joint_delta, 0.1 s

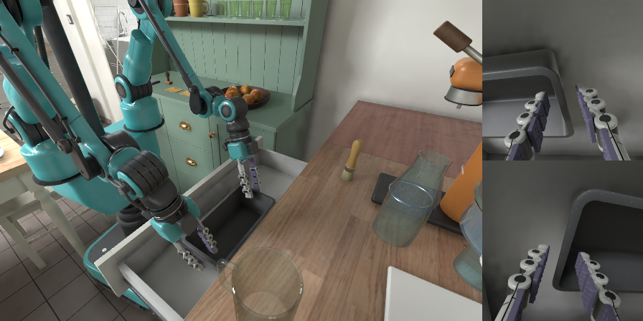R joints 10 34 144 10 74 1, 595 -234 836, 30 11 -95, 18 97 18, 36. L joints -11 37 145 10 68 0, 613 27 836, 34 -22 -91, 18 97 -17, 36. Torso joints 107. Camera 811 -479 1328, -35 74 -58, 91 42 -1

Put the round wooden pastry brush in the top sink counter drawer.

R500397439491507501500 L489417441453457557522
